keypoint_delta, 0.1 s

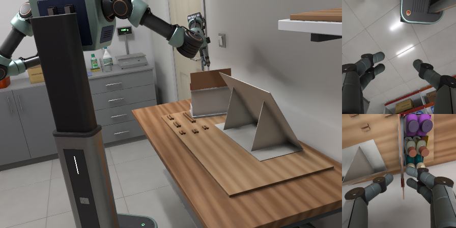R 163 342 1721, 20 98 1, -7 0 100, 22, tips 0 -19 145, 12 20 146, -12 21 146. L -665 451 1740, 0 100 0, -29 0 -96, 49, tips 0 34 146, 12 -33 147, -12 -33 147. Base. Camera 667, -3 34 94, 99 10 0

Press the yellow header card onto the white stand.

R513507507504500496503500505t500498501i500500500m500500500 L500500500499500495501500504t500501500i500500500m500500500 B500500500
